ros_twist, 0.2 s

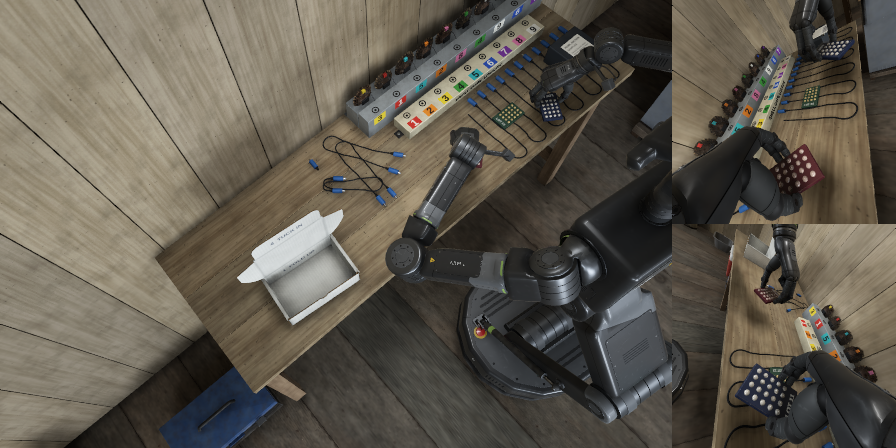R 452 -223 123, 0 0 -100, 47 88 0, 50, tips 15 13 125, 23 77 125, 6 78 126, -10 43 56, -22 41 51. L 450 74 111, 1 0 -100, -73 68 0, 50, tips 15 -12 125, 24 -77 125, 7 -77 125, -10 -40 59, -21 -39 54. Base. Camera -64 706 1484, 37 -14 -92, -54 -84 -9

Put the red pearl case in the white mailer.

right_twist: {linear: {x: -0.001, y: 0.002, z: 0.001}, angular: {x: 0.00, y: 0.00, z: 0.00}}
right_gripper: {position: 0.035}
right_thumb: {thumb_x: 0.000, thumb_y: 0.000, thumb_z: 0.000}
right_index: {index_x: 0.000, index_y: 0.000, index_z: 0.000}
right_middle: {middle_x: 0.000, middle_y: 0.000, middle_z: 0.000}
right_ring: {ring_x: 0.000, ring_y: 0.000, ring_z: 0.000}
right_little: {little_x: 0.000, little_y: 0.000, little_z: 0.000}
left_twist: {linear: {x: -0.052, y: 0.048, z: 0.030}, angular: {x: 0.02, y: -0.01, z: -0.79}}
left_gripper: {position: 0.035}
left_thumb: {thumb_x: 0.000, thumb_y: 0.000, thumb_z: 0.000}
left_index: {index_x: 0.000, index_y: 0.000, index_z: 0.000}
left_middle: {middle_x: 0.000, middle_y: 0.000, middle_z: 0.000}
left_ring: {ring_x: 0.000, ring_y: -0.004, ring_z: -0.009}
left_little: {little_x: 0.000, little_y: 0.000, little_z: 0.000}
cmd_vel: {linear: {x: 0.000, y: 0.000}, angular: {z: 0.00}}
